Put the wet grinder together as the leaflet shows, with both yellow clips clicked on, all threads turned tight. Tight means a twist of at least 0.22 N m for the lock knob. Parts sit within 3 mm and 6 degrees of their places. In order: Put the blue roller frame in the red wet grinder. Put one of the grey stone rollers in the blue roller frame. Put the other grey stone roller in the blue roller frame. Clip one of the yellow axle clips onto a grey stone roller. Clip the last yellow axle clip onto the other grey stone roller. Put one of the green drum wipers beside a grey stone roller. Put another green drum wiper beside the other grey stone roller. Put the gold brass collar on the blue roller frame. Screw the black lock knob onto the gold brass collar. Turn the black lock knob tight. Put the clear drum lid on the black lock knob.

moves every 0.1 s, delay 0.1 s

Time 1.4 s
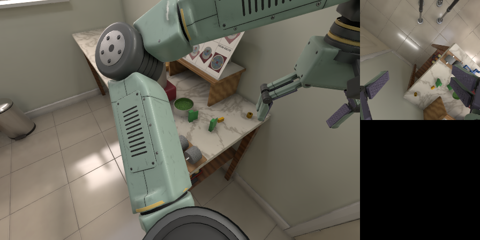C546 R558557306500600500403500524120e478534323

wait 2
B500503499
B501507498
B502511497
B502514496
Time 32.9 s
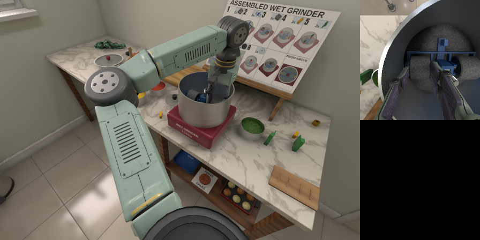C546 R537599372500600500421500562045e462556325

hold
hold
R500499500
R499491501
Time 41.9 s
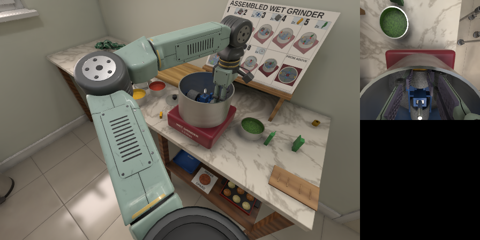C546 R541598369505600498438501422031e463546322

R500515501
R500510501
R501504501499499501500
R501500501
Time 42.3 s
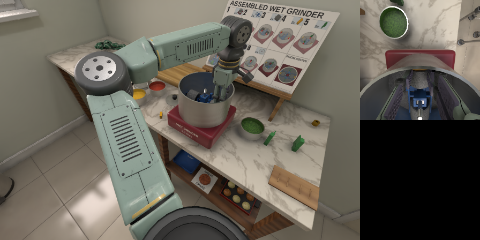C546 R541597369505600497438501422031e463546322

R501497501
R500497500
R500498500500500500500
hold
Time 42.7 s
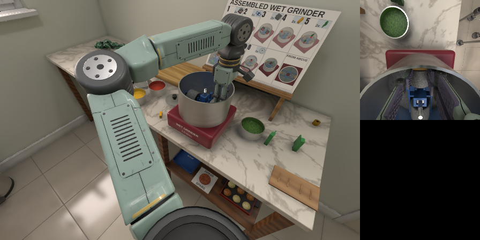C546 R541597369504600497438500421031e463545322

hold
R500501500
R500504500
hold
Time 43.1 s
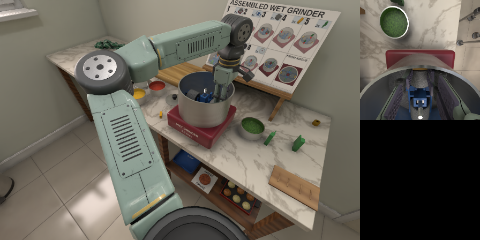C546 R541597369504600497438500421031e463546322

hold
R500502500499500500510
R500502500500500500508
hold
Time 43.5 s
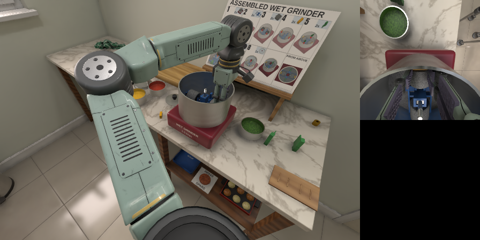C546 R541598369504600497438500421035e463546322

hold
R500498501
R498491502
R495483502
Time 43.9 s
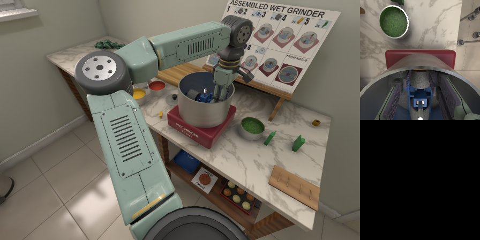C546 R541597369504600497438500421039e463546322

R489476503
R482472505
R471471507499498500500
R461472508499495500500
